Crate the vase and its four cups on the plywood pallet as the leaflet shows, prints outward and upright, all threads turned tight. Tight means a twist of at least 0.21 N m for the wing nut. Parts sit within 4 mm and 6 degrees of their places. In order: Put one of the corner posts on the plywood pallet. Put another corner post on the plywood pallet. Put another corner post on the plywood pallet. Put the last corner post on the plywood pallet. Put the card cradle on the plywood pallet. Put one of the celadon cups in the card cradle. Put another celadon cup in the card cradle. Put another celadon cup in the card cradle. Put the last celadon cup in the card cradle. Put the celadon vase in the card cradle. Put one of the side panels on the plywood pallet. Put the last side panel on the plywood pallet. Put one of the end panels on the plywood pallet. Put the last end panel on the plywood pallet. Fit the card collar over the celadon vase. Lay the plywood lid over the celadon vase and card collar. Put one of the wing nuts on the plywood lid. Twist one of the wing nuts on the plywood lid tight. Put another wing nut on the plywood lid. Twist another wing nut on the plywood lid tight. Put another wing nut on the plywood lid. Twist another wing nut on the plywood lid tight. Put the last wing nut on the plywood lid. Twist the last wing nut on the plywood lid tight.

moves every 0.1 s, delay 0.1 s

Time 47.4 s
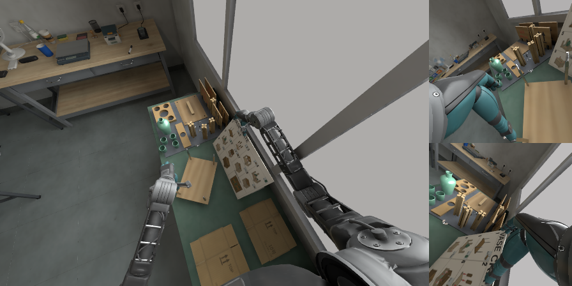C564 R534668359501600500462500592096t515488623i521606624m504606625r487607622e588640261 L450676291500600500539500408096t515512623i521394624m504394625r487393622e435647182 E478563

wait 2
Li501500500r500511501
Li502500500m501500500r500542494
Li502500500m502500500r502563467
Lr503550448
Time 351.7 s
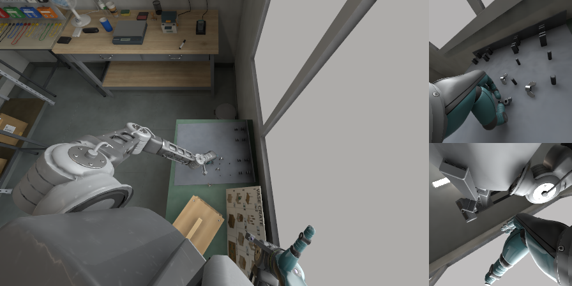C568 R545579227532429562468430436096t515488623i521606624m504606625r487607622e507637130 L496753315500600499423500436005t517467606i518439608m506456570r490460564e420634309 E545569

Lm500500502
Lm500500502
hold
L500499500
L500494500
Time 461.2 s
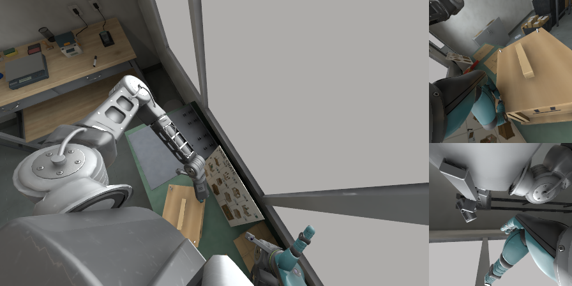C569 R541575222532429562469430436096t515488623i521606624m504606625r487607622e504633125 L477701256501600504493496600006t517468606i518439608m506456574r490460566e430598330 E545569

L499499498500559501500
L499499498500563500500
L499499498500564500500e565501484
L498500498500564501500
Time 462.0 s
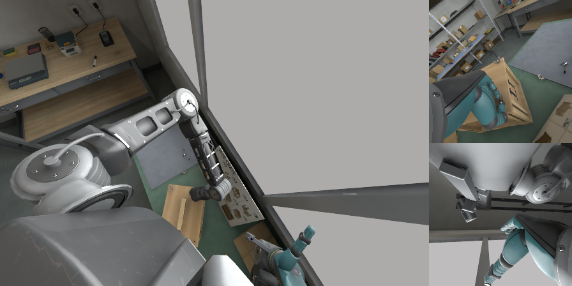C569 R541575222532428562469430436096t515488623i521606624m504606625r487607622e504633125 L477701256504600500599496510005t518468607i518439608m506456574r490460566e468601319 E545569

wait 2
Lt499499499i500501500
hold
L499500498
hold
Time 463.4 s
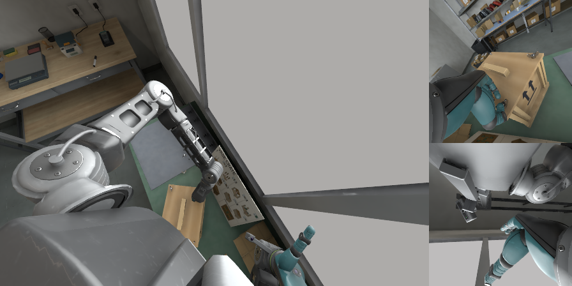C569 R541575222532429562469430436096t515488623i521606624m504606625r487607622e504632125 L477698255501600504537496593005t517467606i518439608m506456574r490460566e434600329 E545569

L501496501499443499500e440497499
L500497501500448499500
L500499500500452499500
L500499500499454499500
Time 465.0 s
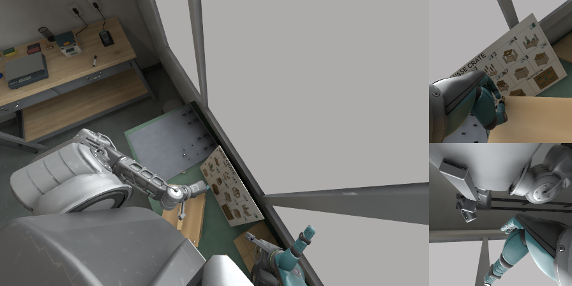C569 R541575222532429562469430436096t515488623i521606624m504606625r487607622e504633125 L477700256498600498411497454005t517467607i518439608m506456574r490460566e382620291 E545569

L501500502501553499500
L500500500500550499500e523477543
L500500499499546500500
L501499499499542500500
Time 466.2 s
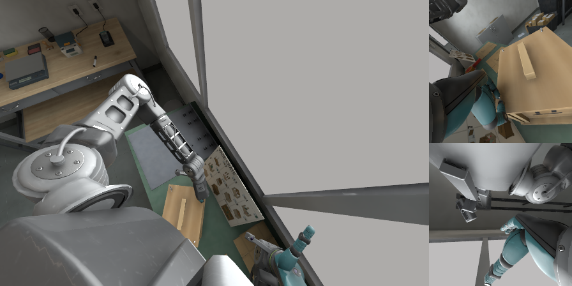C569 R541576222532429562469430436096t515488623i521606624m504606625r487607622e504633125 L477701256500600504479496598006t518468606i518438608m506456574r490460566e428597331 E545569

L498500497500558501500
L499500497500562500500i500501500e553509486
L499500498500563500500e551511482
L499500498500563500500i500501500
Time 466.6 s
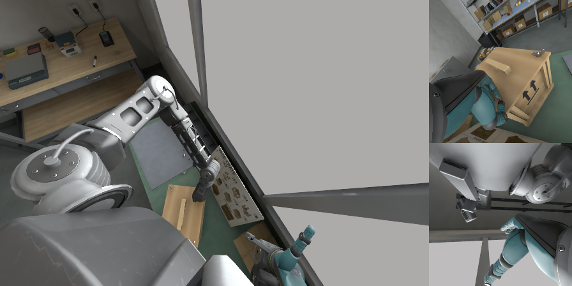C569 R541575222532428562469430435096t515488623i521606624m504606625r487607622e504633125 L477701256503600503556496583006t518468606i518438607m506456575r490460566e448598328 E545569

L499500498501563500500i500501500e548508475
L500499498501536500500e522509484
L500499498500489501500
L500498500500452501500
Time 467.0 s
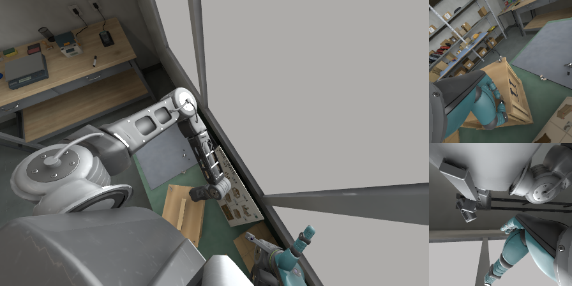C569 R541575222532428562469430436096t515488623i521606624m504606625r487607622e504633125 L477701255504600500598496521006t518468607i518438608m506456574r490460566e464602320 E545569

L501496500500439500500
L502494500500437500500e437496518
L501493501500437500500e436493514
L501494501500438500500e436493508
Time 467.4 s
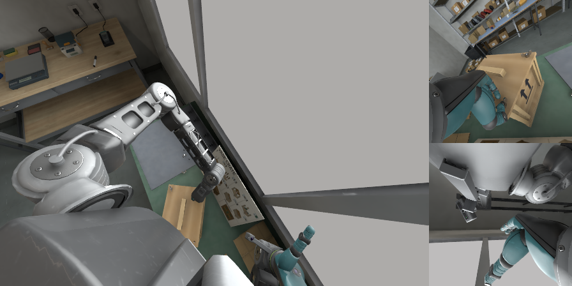C569 R541576222532429562469430436096t515488623i521606624m504606625r487607622e504633125 L477699256501600503547497588005t517467606i518439608m506456574r490460566e437602329 E545569

L501495500500440499500
L501497500499443499500
L500498501499448499500
L500499501499452499500
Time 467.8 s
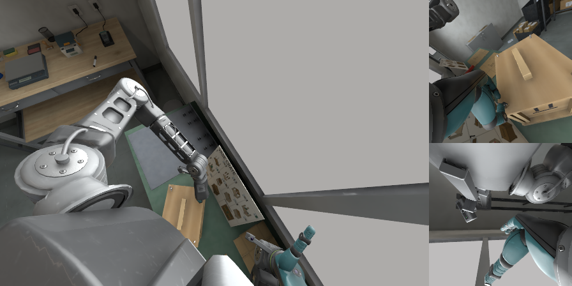C569 R541575222532429562469430436096t515488623i521606624m504606625r487607622e504633125 L477698256498600503467496594005t517467606i518439608m506456574r490460566e413601327 E545569

L500499500499455499500
L500499500500457499500
L499500500500458500500
L499500500500457500500
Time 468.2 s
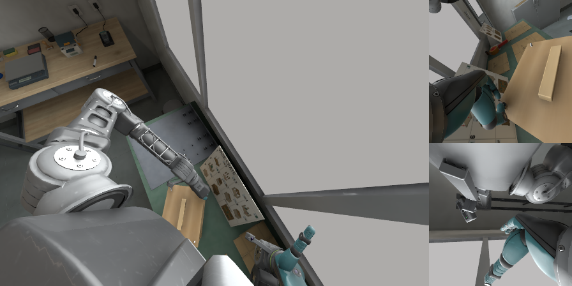C569 R541575222532429562469430436096t515488623i521606624m504606625r487607622e504633125 L477697256497600502423496563005t517467606i518439608m506456574r490460566e398605319 E545569

L499500501501455499500
L500499501501453499500
L500500501501447499500e481524458
L501501501501443499500
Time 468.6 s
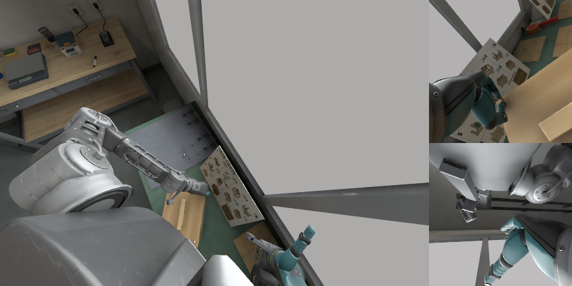C569 R541575222532429562469430436096t515488623i521606624m504606625r487607622e504633125 L476698256496600499400496506005t517467606i518439608m506456574r490460566e385611305 E545569

L501505500501457499500
L500510500t500498500i500502500
L501509502501514499500t501497499i501503499m500500499
L501505500501542500500t500499500i500502500m499500500
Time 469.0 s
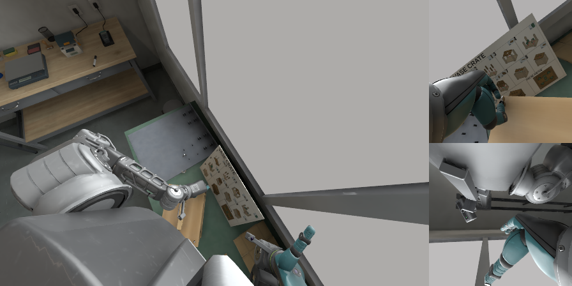C569 R541575222532429562469430436096t515488623i521606624m504606625r487607622e504633125 L477700256497600498412496453004t517466606i518440608m506456574r490460566e382620292 E545569

L501501501501553500500t501497498i501504498m500500499
L500500499500552499500t501492496i502508496m500500497r500500497e520476545
L500499498499548499500t501491495i502510495
L500499499499543500500t500494498i501508496m500500497r500500497
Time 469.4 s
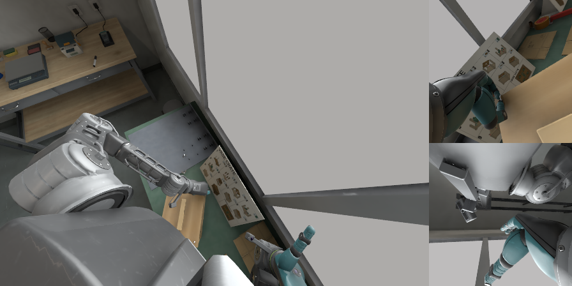C569 R541575222532429562469430436096t515488623i521606624m504606625r487607622e504633125 L477701256497600501402497522000t518463604i519442607m506456572r490459564e390611310 E545569

L500499499499540500500t499503502i499499501m500500503r500500503
L500499498499538500500t498504503m500500502
L500499498500538500500m500500502
L500500498500539500500t499503501i500499500m500500501e556481530
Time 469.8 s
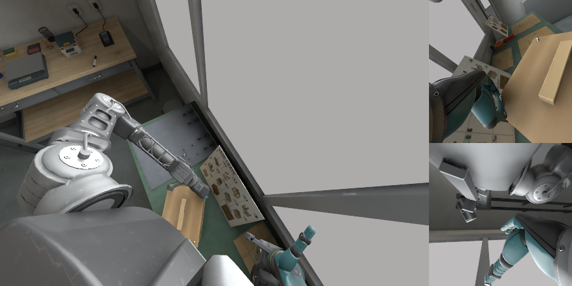C569 R541575222532429562469430436096t515488623i521606624m504606625r487607622e504633125 L477701256498600502429497570001t518465606i518440608m506457573r490460566e405604322 E545569

L499500499500540500500
L499500500500544500500i500501499
L499501500500548501500t498501500e562488510
L499501500500553501500t497501501e551500500
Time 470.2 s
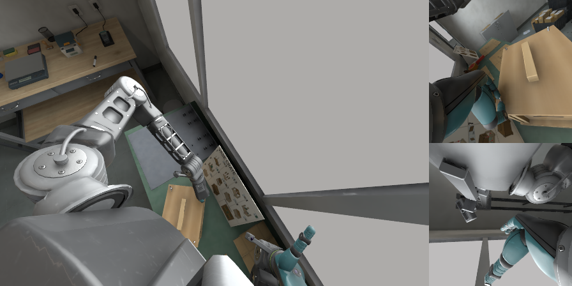C569 R541575222532429562469430436096t515488623i521606624m504606625r487607622e504633125 L477701256500600504480497598003t519466607i518439609m506457574r490459566e430597331 E545569

L499500499500558500500i500503499
L499500498500561500500t496501501
L499501498500562500500
L499501498501558501500t494501500i501504498
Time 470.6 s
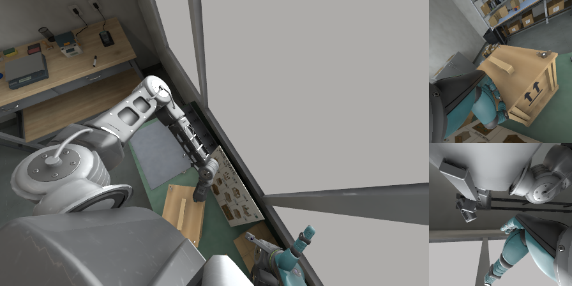C569 R541575222532429562469430436096t515488623i521606624m504606625r487607622e504633125 L477701255503600503548496588004t520466607i518438609m506457574r490459566e445598329 E545569

L500501497501551501500i501505498e542509480
L500501497501544500500t491500500
L499501497500538500500i501506497
L500501497500532500500
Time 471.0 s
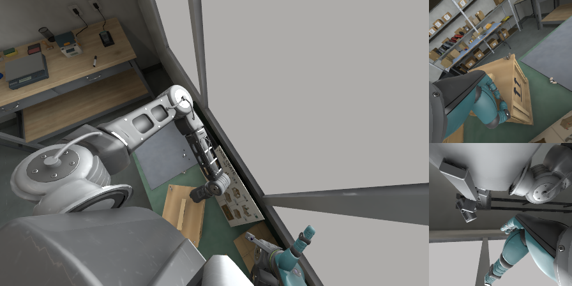C569 R541575222532428562469430435096t515488623i521606624m504606625r487607622e504633125 L477701255504600501596496528004t524466607i518438609m506457574r490459566e465601320 E545569

L500501497500525500500t487500499i501507496e512508488
L500501497500517500500
Lt486499499
Lt485499498i502508495
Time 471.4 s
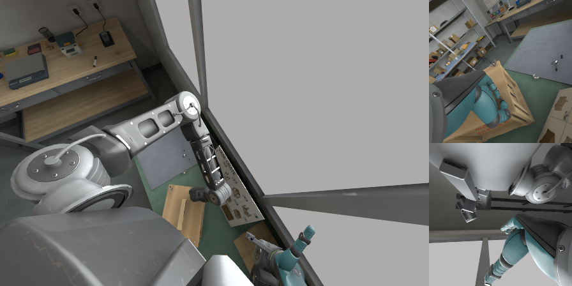C569 R541575222532428562469430435096t515488623i521606624m504606625r487607622e504633125 L476701255503600499600497502004t524466607i518438609m506457574r490459566e468602318 E545569

Lt484499498
L501501496t483500498i502507495
L501501497501499499500t482501498
L501501497501493499500
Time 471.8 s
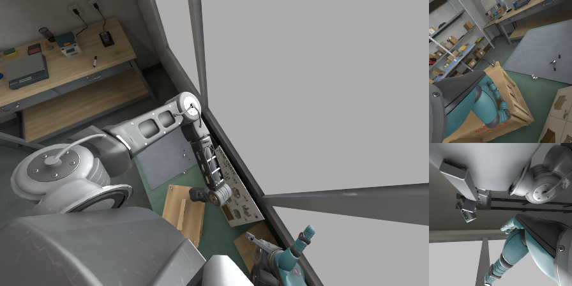C569 R541575222532429562469430436096t515488623i521606624m504606625r487607622e504633125 L477701255503600499600497501004t524467607i518438609m506457574r490459566e468603318 E545569

L501500499500486500500t482501498i502506495
L502500499500480500500t482501497
L501499500500475500500
L501497499500471500500t484500497i501505495
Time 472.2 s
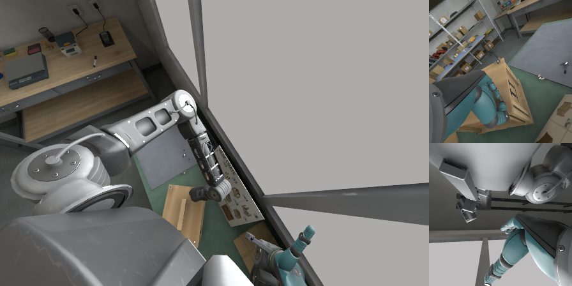C569 R541575222532429562469430436096t515488623i521606624m504606625r487607622e504633125 L477701255504600500598496521005t520468606i518439608m506457574r490459566e463603320 E545569

L501494499500469501500t492502499i501504497
L501490499500469500500t502496498i501505498m500500499r500500498
L501488500500470500500t509490496i501506498m500500497r500500497
L501488501500471500500t507488496i502509496m500500497r500500497
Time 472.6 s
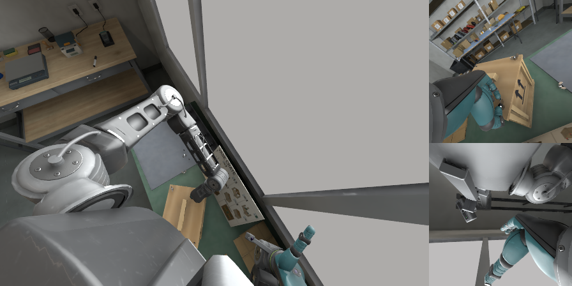C569 R541575222532429562469430436096t515488623i521606624m504606625r487607622e504632125 L477698255503600502576496565003t514468605i519443606m506457573r490459565e447602326 E545569

L500488500500478500500t502502502i499495502m500500502r500500502
L500488500500489500500i498492504m500500502
L500491500m500500503r500500502
hold
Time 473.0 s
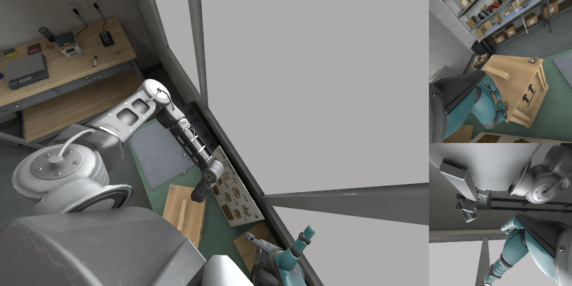C569 R541575222532429562469430436096t515488623i521606624m504606625r487607622e504633125 L477694255502600503557496582003t518466606i518440607m506457573r490459566e440600329 E545569

hold
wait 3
L500500501
L501500501
hold
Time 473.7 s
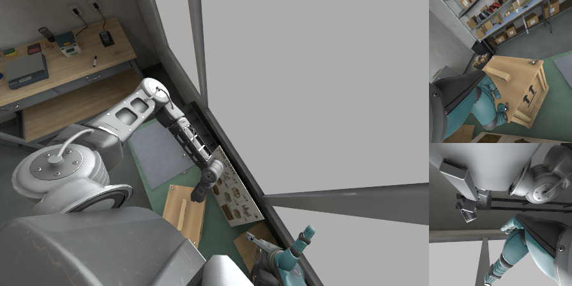C569 R541575222532429562469430436096t515488623i521606624m504606625r487607622e504633125 L477693256502600503557497582005t518468606i518438608m507457575r490460566e440600329 E545569

hold
hold
B500501502
B502509512
B507524528
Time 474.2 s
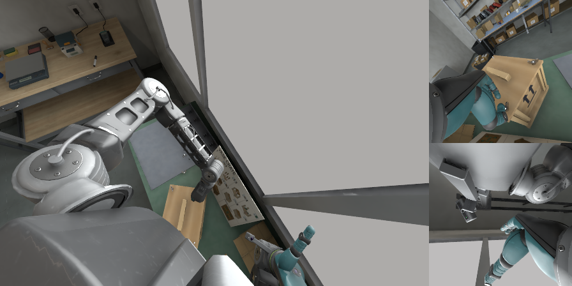C569 R540575223531429563470430435096t515488623i521606624m504606625r487607622e504633126 L477693256502600502556497583005t518468606i518438608m507457575r490460566e439600329 E545569

L498500503 B512540546
B516550558
B519552562
B519547557
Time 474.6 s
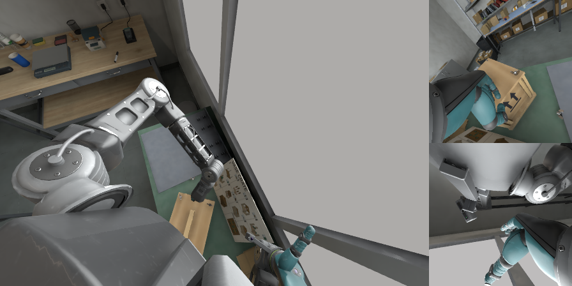C569 R542577230531429563470430435096t515488623i521606624m504606625r487607622e507634129 L478694262502600503556497583005t518468606i518438608m507457575r490460566e444601332 E545569

B517537546
B512523529
hold
hold
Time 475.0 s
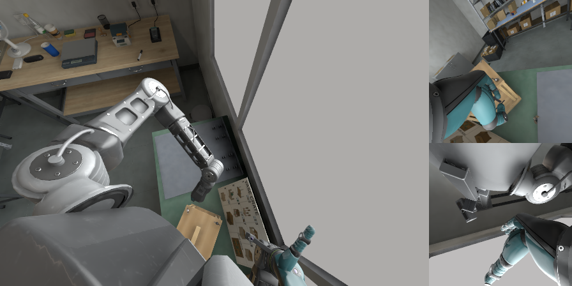C569 R542577226532428562469430435096t515488623i521606624m504606625r487607622e506634129 L479695260502600503557496582005t518468606i518438608m507457575r490460566e442602332 E545569

hold
hold
hold
hold
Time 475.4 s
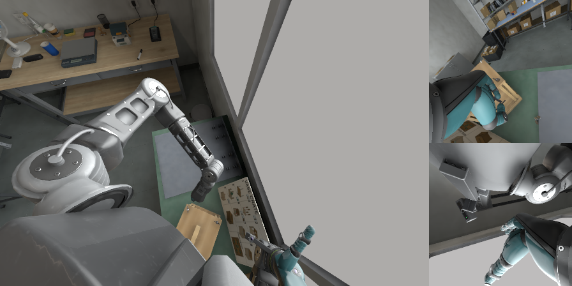C569 R543577225532429562469430436096t515488623i521606624m504606625r487607622e505634128 L479695259502600503557497582005t518468606i518438608m507457575r490460566e442602332 E545569

L501506506500495500500t500504500i500496500
L501514514500489500500
L502526525499481500500
L502534532499475500500
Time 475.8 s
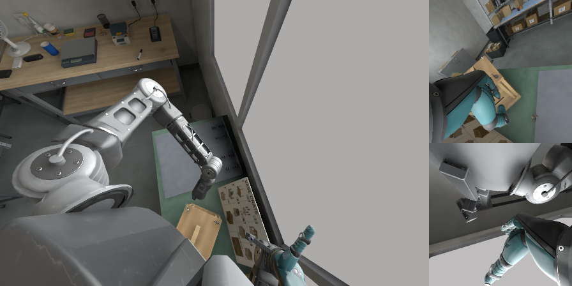C569 R543577225532429562469430436096t515488623i521606624m504606625r487607622e505634128 L480700264502600502545497589011t518471606i518435608m506457575r490460566e437603332 E545569

L502540537499471501500
L503541538499470500500
L504543538499470500500
L503543537499471500500e486515490
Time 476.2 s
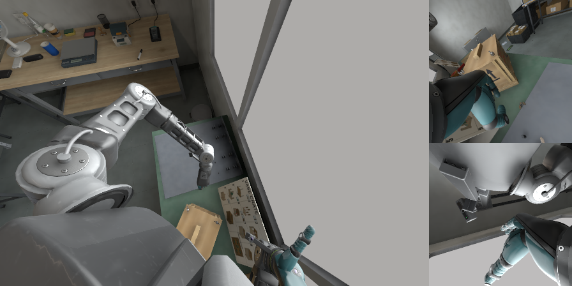C569 R543577225532429562469430436096t515488623i521606624m504606625r487607622e505634128 L481717279500600501505499600011t518472606i518434608m506457575r490460566e427607329 E545569

L503544536499472499500e490518488
L503544534500474499500e493521485
L502542528500478499500e497524482
L502538521500483499500e501524482
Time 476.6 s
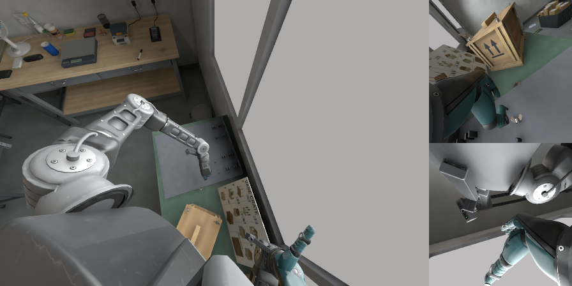C569 R543577225532429562469430436096t515488623i521606624m504606625r487607622e505634128 L482735293500600500468500595011t518472606i518434608m506457575r490460566e424616323 E545569

L502528513500489499500
L501519506
hold
L500503499
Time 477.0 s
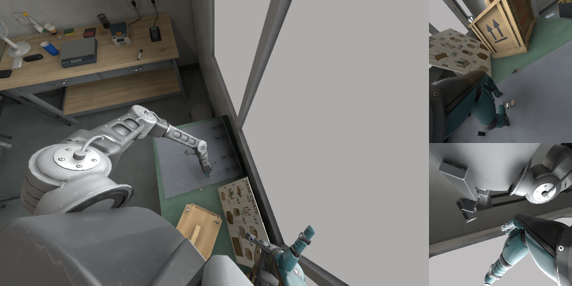C569 R543577225532429562469430436096t515488623i521606624m504606625r487607622e505634128 L482744296500600499459501591011t518472606i518434608m506457575r490460566e426622319 E545569

L500500500
hold
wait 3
L500500500500493500500t499502501i499498500
L500499500500486500500
